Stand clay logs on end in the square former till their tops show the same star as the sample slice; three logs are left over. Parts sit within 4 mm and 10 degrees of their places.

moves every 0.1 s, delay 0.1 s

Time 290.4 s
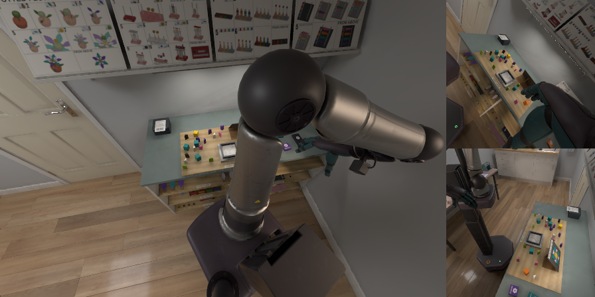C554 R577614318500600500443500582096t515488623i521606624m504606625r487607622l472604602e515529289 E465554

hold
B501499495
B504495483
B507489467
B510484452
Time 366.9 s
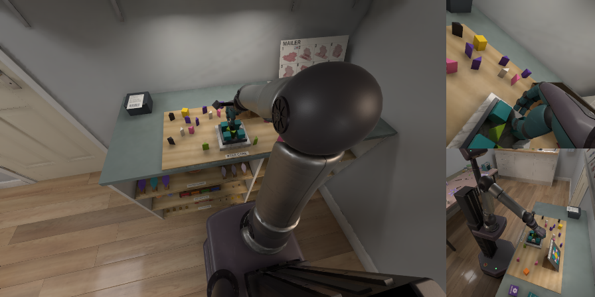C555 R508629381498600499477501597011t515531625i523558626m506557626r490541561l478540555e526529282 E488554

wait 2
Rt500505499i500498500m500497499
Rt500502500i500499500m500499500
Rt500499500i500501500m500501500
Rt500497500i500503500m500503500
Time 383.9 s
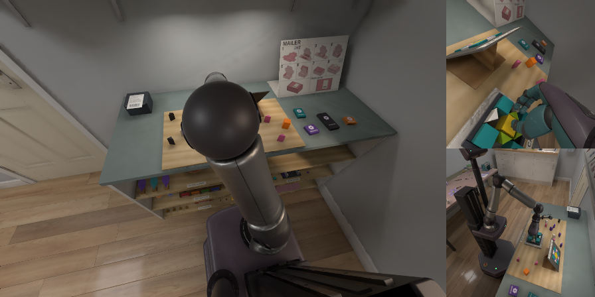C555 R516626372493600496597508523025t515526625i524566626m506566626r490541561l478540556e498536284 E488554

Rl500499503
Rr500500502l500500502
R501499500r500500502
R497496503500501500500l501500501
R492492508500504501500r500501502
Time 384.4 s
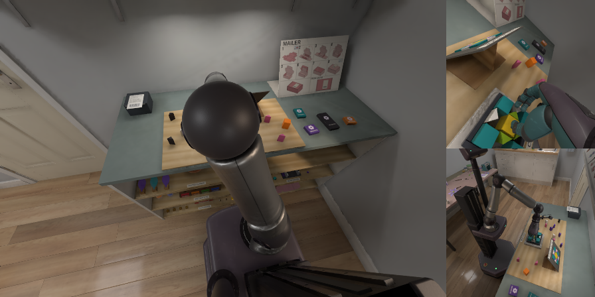C555 R515626373493600496597508523025t515527624i524567626m506567625r490539565l478539559e498536284 E488554

R479492520502510501500
R468494531503516501500
R458497539504522501500
R454499542505527502500
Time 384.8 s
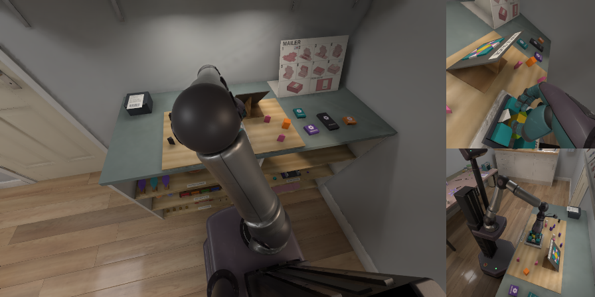C555 R506623382492600500599508508025t515527624i524567626m506567625r490540566l479539560e490542292 E488554

R453501543506530502500
R454504543506530502500
R455510542506528501500
R458517539505525501500
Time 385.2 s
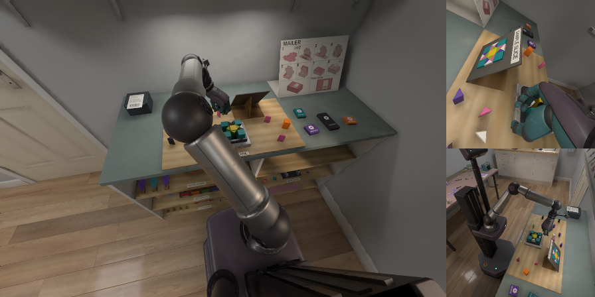C555 R490624396492599510596510475025t515527624i524567626m506567625r490540566l479539560e480558309 E488554

R469522528504518500500
R482523516503512500500
R493516507
R498508502
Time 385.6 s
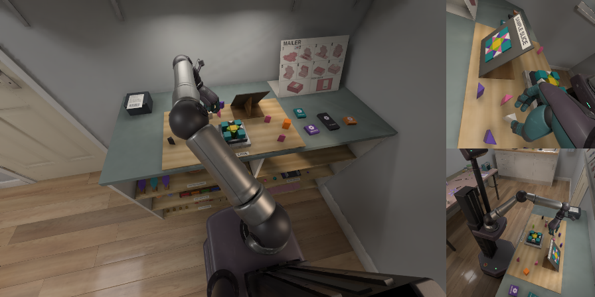C555 R482631404495599515591511459025t515527624i524567626m506567625r490540566l479539560e477570319 E488554

hold
R501500499500500501500
hold
hold
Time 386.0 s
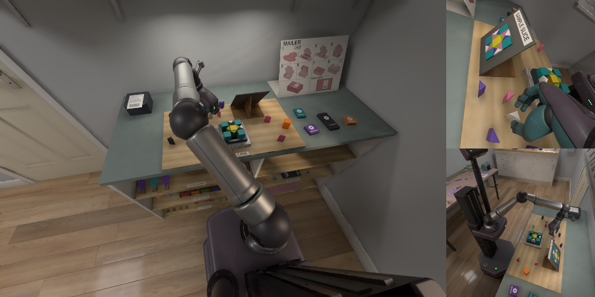C555 R482632404495599515590511459025t515527624i524567626m506567625r490540566l479539560e477570319 E488554

hold
R501506500t500504500i500494500m500495500
R502512500
R502512500500501500500t500504500i500494500m500495500
Rt500504500i500494500m500495500
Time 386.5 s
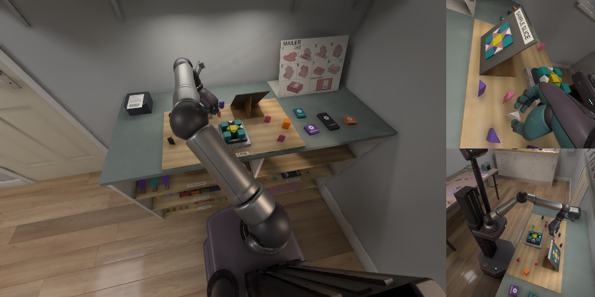C555 R482635404494599515590511459017t515530624i524562626m506562625r490540566l479539560e477571320 E488554

Ri500494500m500495500
Rt500504500i500493499m500495500
Rt500504500i500493499m500495500
Rt500499500i499498500m500495500
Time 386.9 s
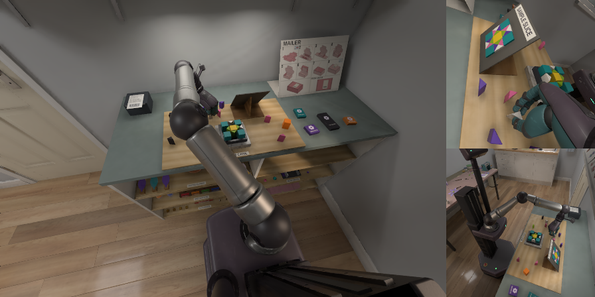C555 R482636404495599515590511458007t515534624i524555626m506557626r490540566l479539560e477572320 E488554

Rt500503499i499499499m500499499
R501498499t501508498i499498499m500498498r500500497l500500498
R501490499500499500500t500507498m500500498
R501479498500498500500t500505499m500499499r500500497l500500497
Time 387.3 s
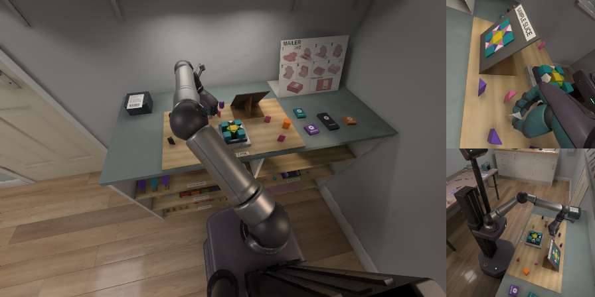C555 R482635404495599515590511458006t515534624i524554626m506556625r490540565l479539558e477571320 E488554

R504463493500492499500t500503499m500498499r500500497
R507452485500486498500l500501498
R513451471500479498500
R518458458499475497500
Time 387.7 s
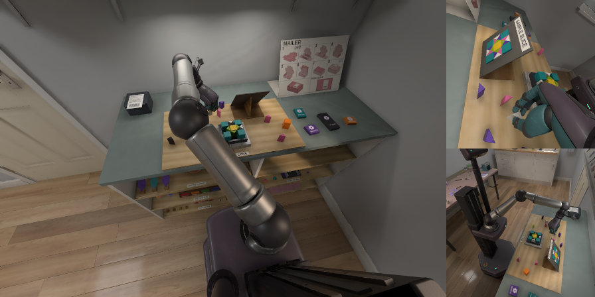C555 R483624401494599514594510467006t515534624i524554626m506556625r490540562l478540556e478562312 E488554

R524472447499472496500t501505499r500501499l501500499
R526485441499471496500i499497499
R528495438500472496500m500497499r500501498
R527501439500475496500l500501499
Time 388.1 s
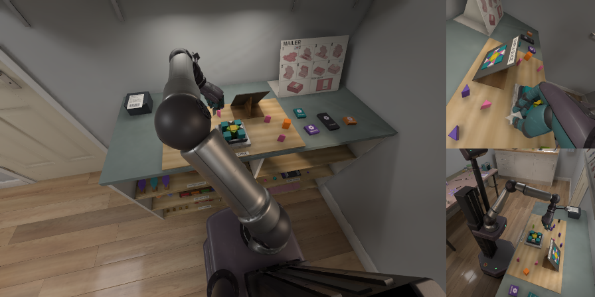C555 R490615385494599512600507498006t515534624i524554626m506556625r490541561l479540555e486544288 E488554

R522505450500481497500
R516507464499487498500
R509506479
hold
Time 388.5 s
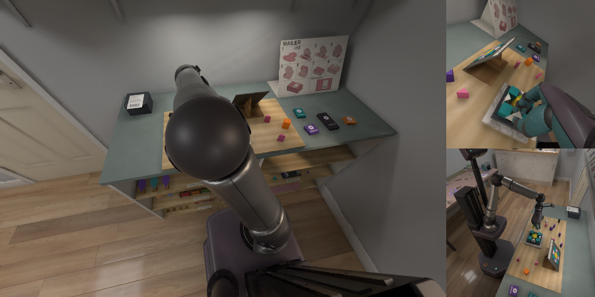C555 R497616370494599511598504519006t515534624i524554626m506556625r490542559l478541554e497535275 E488554

R502501496
hold
hold
R502502499500503498500
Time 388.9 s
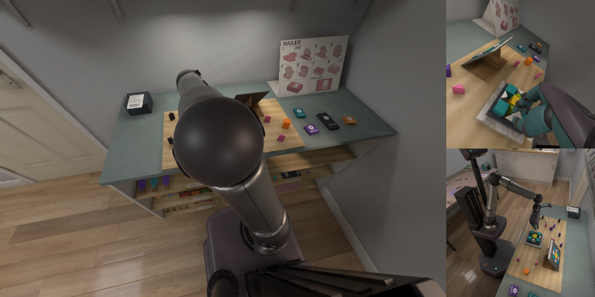C555 R497617368494599510598503521006t515534624i524554626m506556625r490542559l478541554e498535275 E488554

R503504500500506496500
R503509500500506496500
R503513500
R504517500
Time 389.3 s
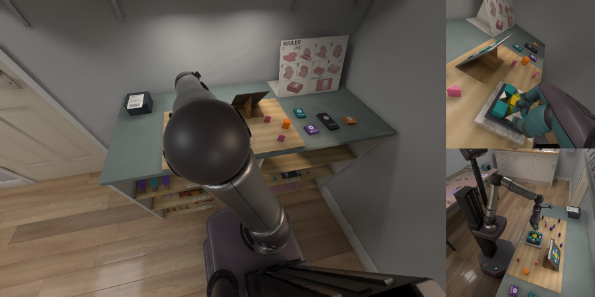C555 R498619368499599510599500515006t515534624i524554626m506556625r490542559l478541554e494537276 E488554

R505518500
R504518500
R502516499
R501512499
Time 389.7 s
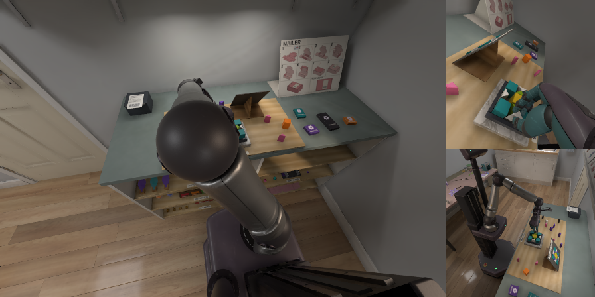C555 R499625368499599510599499515006t515534624i524554626m506556625r490542559l478541554e491538278 E488554

R501509499
hold
hold
hold
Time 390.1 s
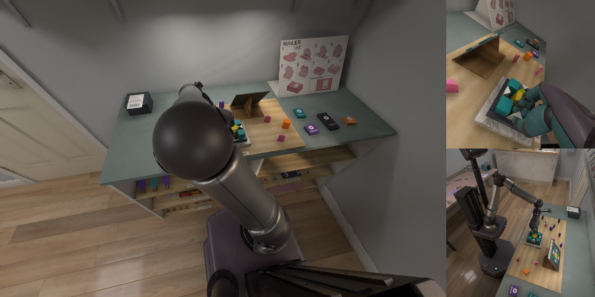C555 R499628368499599510599500515006t515534624i524554626m506556625r490542559l478541554e490539278 E488554

hold
Rt501503499i500498499m500499499
Rt500499500i500499500m500499500
Rt500498500i500502500m500502500
hold
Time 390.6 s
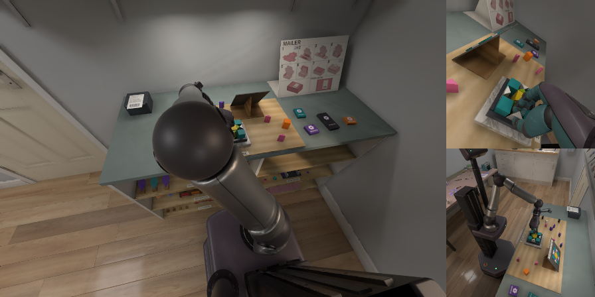C555 R499628368499599510599500515008t515533624i524555626m506556625r490542559l478541554e490539278 E488554

R501498499
R501495499
R501491499t500502500i500504500m500501500r500500502l500500502
R501488499r500500503
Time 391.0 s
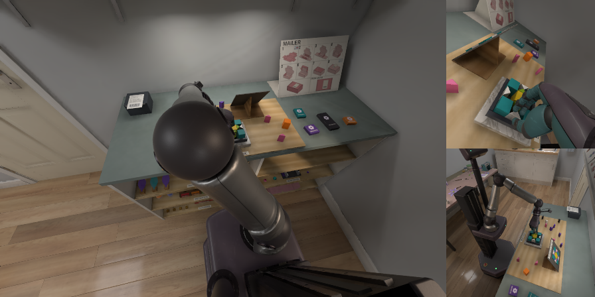C555 R499627368499599510599500515010t515533624i524557626m506558625r490541560l478541554e491538278 E488554

R501489499i500502500r500500503
Rl500500502
Rr500500502
Rr500500502l500500502
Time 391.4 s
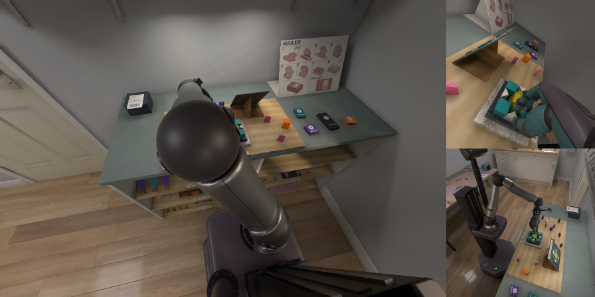C555 R499624368499599510599500515010t515534624i524559626m506559625r490541563l478541557e492538277 E488554

Rr500500502
Rl500499501
R501499499500499500500t500494500i500506500m500506500r500499501
R497497497500495500500t500493500i500507500m500508500r500499501
R493495493500488500500m500506500l501499501
R487495488499478500500
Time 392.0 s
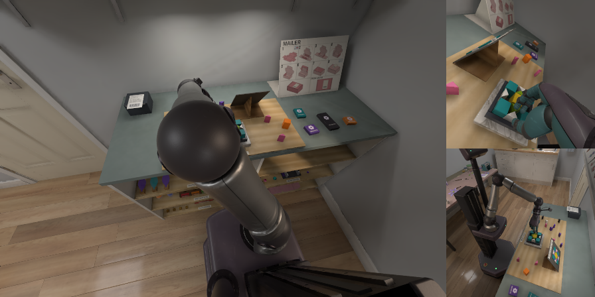C555 R498624368499599510598499518021t515529624i524565626m506565625r490541566l478540558e493537276 E488554

R483496485498468500500
R481498484498461499500
R481499484498458499500
R481499484498457498500
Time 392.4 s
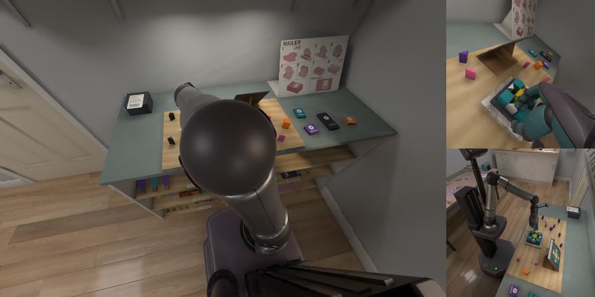C555 R493623363496600507586500551024t515527624i524566626m506566625r490540566l479539559e506532270 E488554

R482499485498457498500
R482500486499457498500
R483502486499457498500
R483504486499457498500
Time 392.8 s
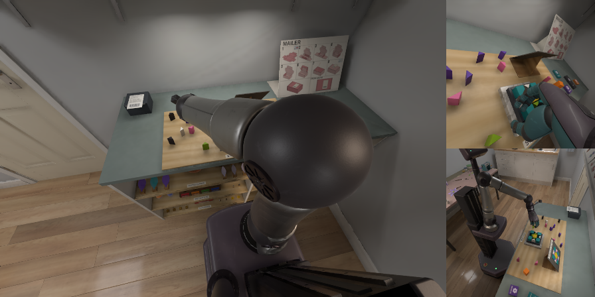C555 R486623359496600503551499586024t515527624i524566626m506566625r490540566l479539559e522528267 E488554

R483507486499457498500
R484512487500457498500
R485517488500459498500
R490519491500466499500
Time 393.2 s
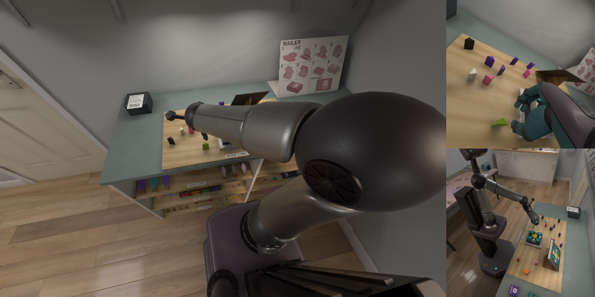C555 R480626354499600500504500600024t515527624i524566626m506566625r490540566l479539559e530528267 E488554

R494518494500475499500
R498513498
R500507499
hold
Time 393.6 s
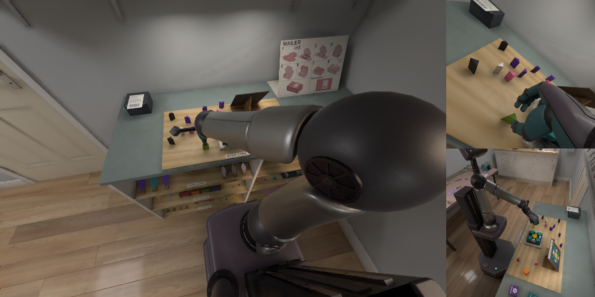C555 R478631352500600500477500597024t515527624i524566626m506566625r490540566l479539559e528528267 E488554

hold
hold
R501507500t500505500i500494500m500495500
R502513499
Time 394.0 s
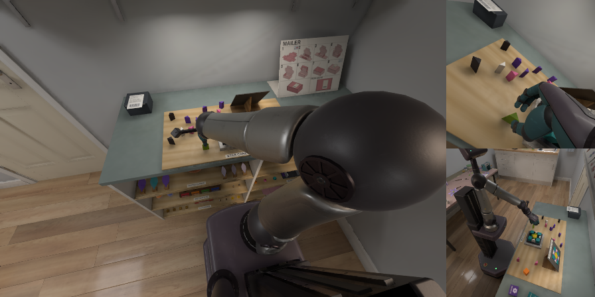C555 R478632352500600500476500597021t515528624i524564626m506565625r490540566l479539559e528528267 E488554

R502512499t500505500i499494500m500495500
Rt500504500i499494500m500495500
R501502500t500504500i500494500m500495500
Rt500504500i500493500m500495500
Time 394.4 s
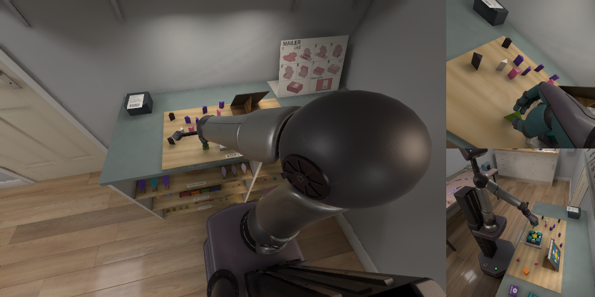C555 R478635352500600500477500597008t515534624i524556626m506558625r490540566l479539559e525528268 E488554

R501500500t500499500i500494499m500495500
Rt500503499i499497499m500499499
Rt501509497i499497498m500498498r500500498l500500498
R501499499t501512496r500500497l501500497
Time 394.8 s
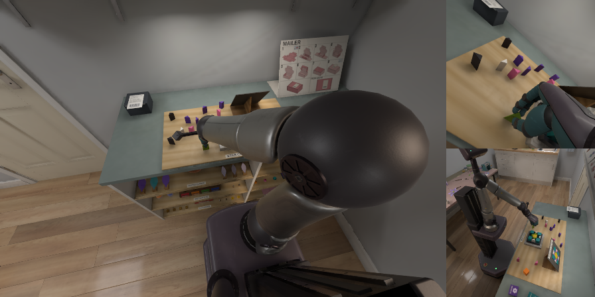C555 R478635352500600500476500597006t515534624i524554626m506556625r490540565l479539559e524528268 E488554

R501491499t501511497i499496498m500496498r500500497
R502480500t501509498r500500497l501501497
R506464504t501508498i499495498m499495498r500500497
R512453509r500500497l500500498e548502497
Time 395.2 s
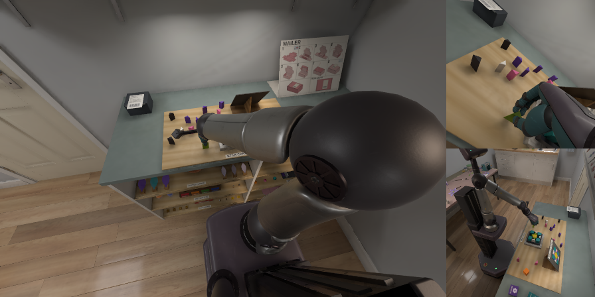C555 R479630352500600500476500597005t515536624i524554626m507557625r490540561l479540555e530528267 E488554

R524451518500501500500r500500497l500500498e546503498
R535459526500502500500
R545473534r500501497l500501498
R549485537500502500500
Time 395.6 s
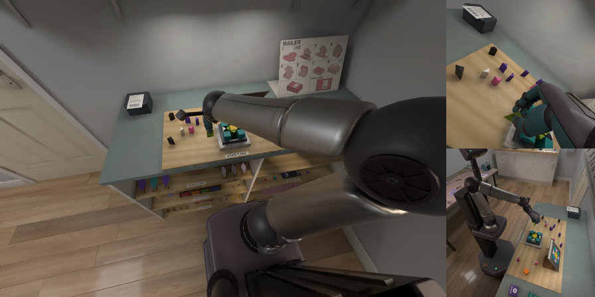C555 R488616360500600500478500598004t515536624i524554625m506556625r490540558l479540553e542529267 E488554

R543494532
R535498526r499501499l500501499
R527500521500501500500
R525499518e458498499
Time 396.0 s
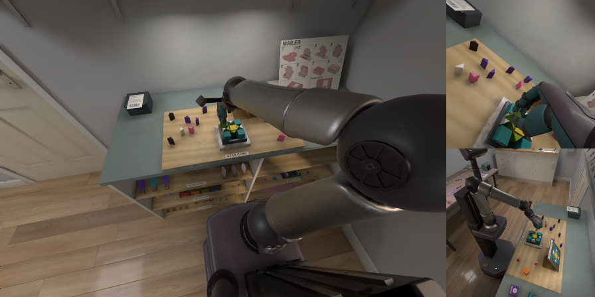C555 R500615370500600499479501598004t515536624i524554625m506556625r490542556l478542551e538528267 E488554

R522500517501501500500r500502499e446499500
R521503516
R517505513
R511505509
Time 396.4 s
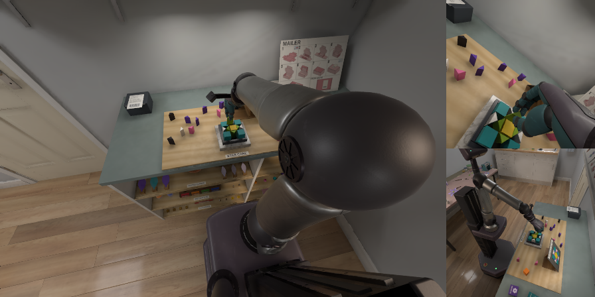C555 R507616375500600500480500598004t515536624i524554625m506556625r490543556l478542551e522528268 E488554

R505502504
hold
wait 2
R501502499500500499500
R500505500499500497500
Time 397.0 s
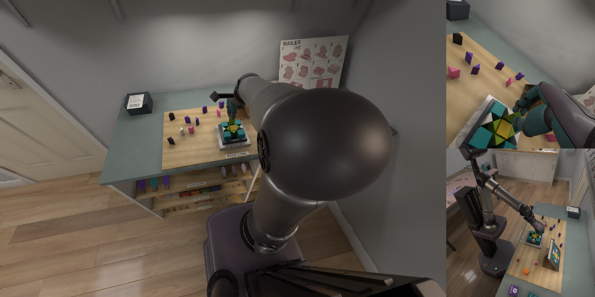C555 R508616376500600500480500598004t515536624i524554625m506556625r490543556l478542551e520529269 E488554

R500508500
R500508500
R501506499
hold
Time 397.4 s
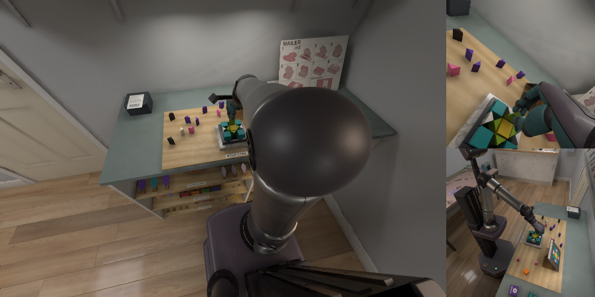C555 R508619376502600499480501598004t515536624i524554625m506556625r490543556l478542551e517529270 E488554

hold
hold
R501507499
R501515499
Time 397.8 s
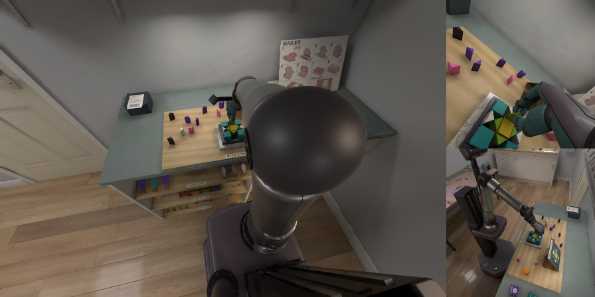C555 R508620376502600499480501598004t515536624i524554625m506556625r490543556l478542551e516529271 E488554

R501518500499501500500
R501516500498501500500
R500511500498500500500
hold
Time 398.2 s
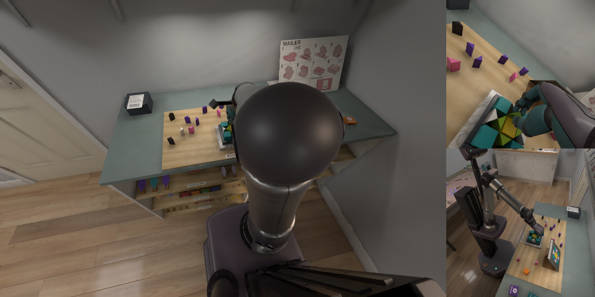C555 R508625376502600497481503598004t515536624i524554625m506556625r490543556l478542551e513530274 E488554

hold
hold
R501500500
hold
hold
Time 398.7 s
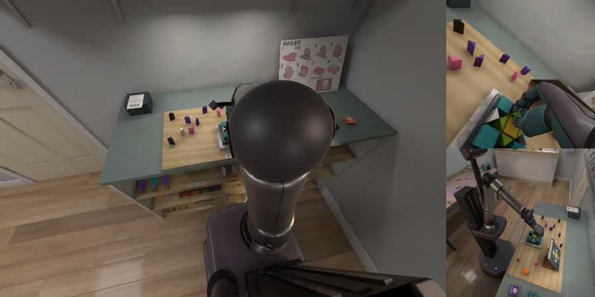C555 R508626376502600497480503598004t515536624i524554625m506556625r490543556l478542551e512530275 E488554

hold
Rt501505499i499497499m500498499
Rt500501500i500499500m500499500
Rt500498500i500502500m500502500
Rt500496500i500504500m500504500
